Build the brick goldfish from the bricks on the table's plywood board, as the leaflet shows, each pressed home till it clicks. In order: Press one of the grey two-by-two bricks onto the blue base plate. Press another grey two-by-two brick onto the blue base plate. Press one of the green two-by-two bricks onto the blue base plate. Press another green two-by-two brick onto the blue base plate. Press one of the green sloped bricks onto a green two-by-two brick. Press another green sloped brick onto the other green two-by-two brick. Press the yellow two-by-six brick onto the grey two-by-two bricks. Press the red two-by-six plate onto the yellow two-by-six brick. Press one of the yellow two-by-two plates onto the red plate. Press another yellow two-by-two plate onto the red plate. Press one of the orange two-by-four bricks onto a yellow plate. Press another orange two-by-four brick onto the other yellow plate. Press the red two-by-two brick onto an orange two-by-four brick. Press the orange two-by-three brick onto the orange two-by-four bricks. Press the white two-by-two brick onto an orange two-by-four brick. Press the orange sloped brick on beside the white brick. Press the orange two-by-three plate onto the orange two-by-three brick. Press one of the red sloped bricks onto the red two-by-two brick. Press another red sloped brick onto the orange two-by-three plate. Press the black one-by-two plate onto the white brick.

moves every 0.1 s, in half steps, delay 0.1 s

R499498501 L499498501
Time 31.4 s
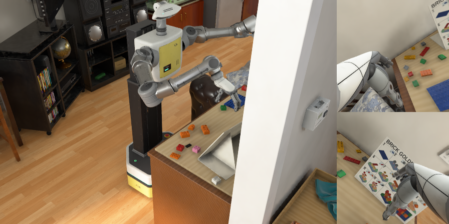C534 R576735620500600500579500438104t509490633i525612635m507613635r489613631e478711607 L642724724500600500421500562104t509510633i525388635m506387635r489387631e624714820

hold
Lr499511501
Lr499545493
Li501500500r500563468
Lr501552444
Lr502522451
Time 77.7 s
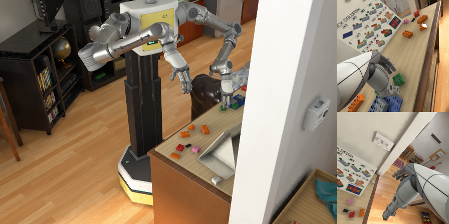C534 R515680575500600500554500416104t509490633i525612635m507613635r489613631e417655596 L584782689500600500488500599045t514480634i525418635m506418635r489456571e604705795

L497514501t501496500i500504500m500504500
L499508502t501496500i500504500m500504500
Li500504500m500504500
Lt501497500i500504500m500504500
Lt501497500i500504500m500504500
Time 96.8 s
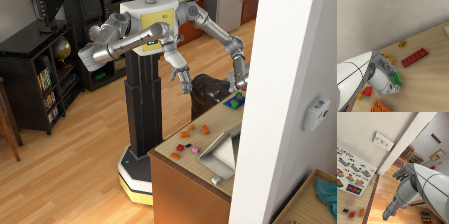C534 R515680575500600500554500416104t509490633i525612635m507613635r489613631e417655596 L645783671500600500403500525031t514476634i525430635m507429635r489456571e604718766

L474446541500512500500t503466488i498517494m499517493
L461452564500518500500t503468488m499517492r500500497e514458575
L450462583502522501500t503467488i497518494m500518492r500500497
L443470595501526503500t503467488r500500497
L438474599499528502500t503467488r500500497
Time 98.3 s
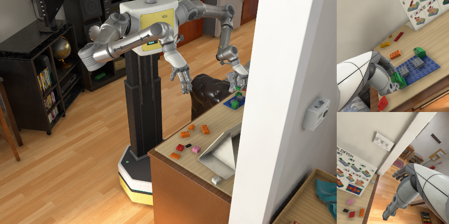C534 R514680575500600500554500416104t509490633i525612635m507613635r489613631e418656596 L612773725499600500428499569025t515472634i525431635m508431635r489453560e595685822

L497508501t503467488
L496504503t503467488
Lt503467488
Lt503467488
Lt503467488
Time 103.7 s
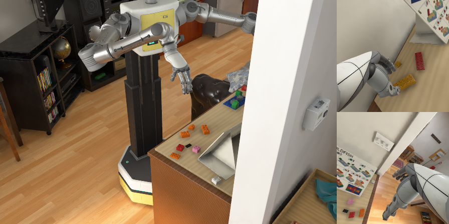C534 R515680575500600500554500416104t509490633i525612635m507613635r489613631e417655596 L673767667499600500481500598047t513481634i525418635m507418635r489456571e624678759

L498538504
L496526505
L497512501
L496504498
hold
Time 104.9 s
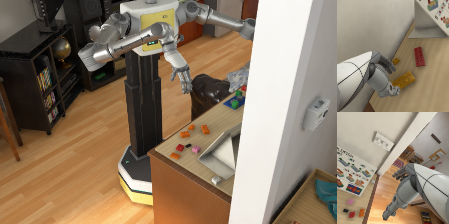C534 R515680575500600500554500416104t509490633i525612635m507613635r489613631e417655596 L674775667500600500481500598047t513481634i525418635m507418635r489456571e622685754

hold
L496508500
L496520500
L496530500
L496534500t500498500i500501500m499501500
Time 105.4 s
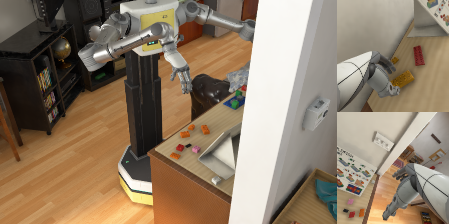C534 R515680575500600500554500416104t509490633i525612635m507613635r489613631e417655596 L674778667500600500481500598047t513481634i525418635m507418635r489456571e621687753

L496530503500498500500t501495500i500504500m499504500
L495522502
L496512503t501496500i500504500m500504500
L497504501t501497500i500504500m500504500
Lt500497500i500504500m500504500
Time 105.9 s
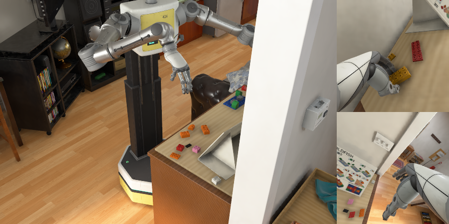C534 R515680575500600500554500416104t509490633i525612635m507613635r489613631e417655596 L674785667500600500480500598037t514476634i525423635m506423635r489456571e619693750

L496498500t501497500i500504500m500504500
Lt501497500i500504500m500504500
Lt501497500i500504500m500504500
L496494503t500501500i500504500m500499500
L496488503t500494499i500502499m500502499
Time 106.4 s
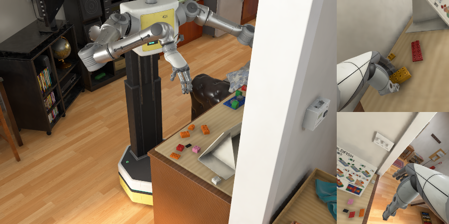C534 R515680575500600500554500416104t509490633i525612635m507613635r489613631e417655596 L674786667500600500480500598029t515474634i525428635m506428635r489456571e619693749

L497482501t502479495i499507498m500508497r500500497
L496466500t503467489i498513496m500515495
L494452504500498500500t503467488i498516495m499516494r500500497
L488434507500494500500t503467487i498518494m499518493r500500497
L478424514500492500500t503468487r500500497e519438540
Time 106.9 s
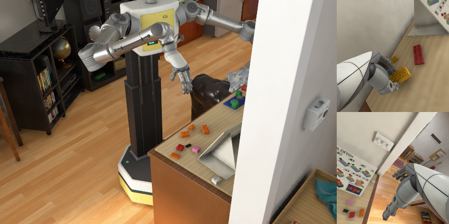C534 R515680575500600500554500416104t509490633i525612635m507613635r489613631e417655596 L673778667500600500479500598026t515470634i525428635m506428635r489456568e621688753

L468410522500488500500t503467487r500500497
L454404532499486502500t503468487r500500497
L438412544499482502500t503468487r500499497
L424426555499478502500t503468487r500499497
L409452563499476502500t503468488
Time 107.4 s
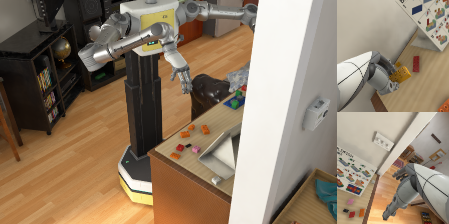C534 R515680575500600500554500416104t509490633i525612635m507613635r489613631e417655596 L662754676501600500466500594025t515470634i526429635m507428635r489456563e624669772

L400478568499476502500t503468488r500499498
L397504569500474504500t503468488
L398520567500474504500t503467488r499498499
L400532564499476502500t503467488
L399540561500478500500t503467488
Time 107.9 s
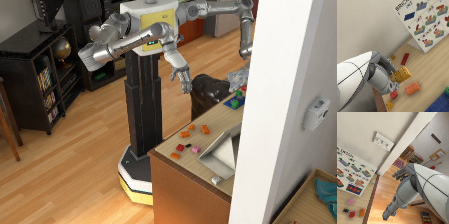C534 R515680575500600500554500416104t509490633i525612635m507613635r489613631e417655596 L636752693500600499445500583025t515470634i526429635m507428635r489454560e617665794

L396544557501480503500t503467487
L398546554501480503500t503467487
L414552544502482501500t503467487
L434560533502486501500t503467488
L460558519502492501500t503467488
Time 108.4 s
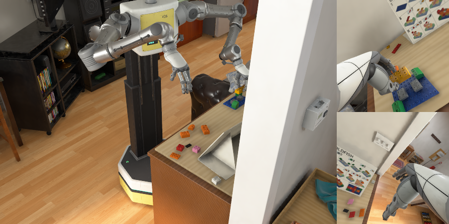C534 R514680575500600500554500416104t509490633i525612635m507613635r489613631e417655596 L611765707499600499430500572025t515470634i526429635m507429635r488453560e610677805

L483550508t503467487
L494534504t503467487
L496520503t503467487
L497510501t503467487
Lt503467487
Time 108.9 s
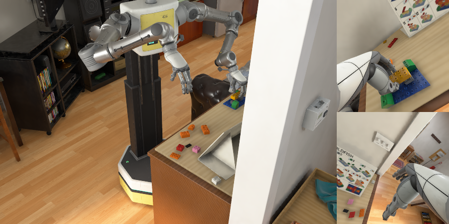C534 R515680575500600500554500416104t509490633i525612635m507613635r489613631e418655595 L607775708499600499429500570025t515470634i526429635m507429635r488453560e606689807

Lt503467487
L499498502t503467487
Lt503467487
Lt503467487
Lt503467487
Lt503467487
Lt503467487
Lt503467487
Lt503467487
L500500500t503467487
Lt503467487
Lt503467487
Lt503467487
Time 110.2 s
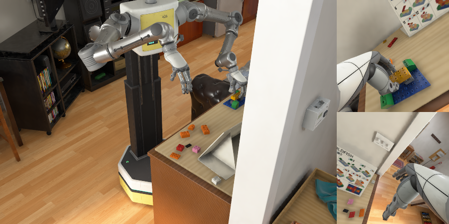C534 R515680575500600500554500416104t509490633i525612635m507613635r489613631e418655596 L608776708499600500429500570025t515470634i526429635m507429635r488453560e605690807

Lt503467487
L496500503499500497500t503467487
L496506503502498492500t503467487e500512491
L497510501503498493500t503467487
L498508499502500496500t503467487
L497506501t503467487
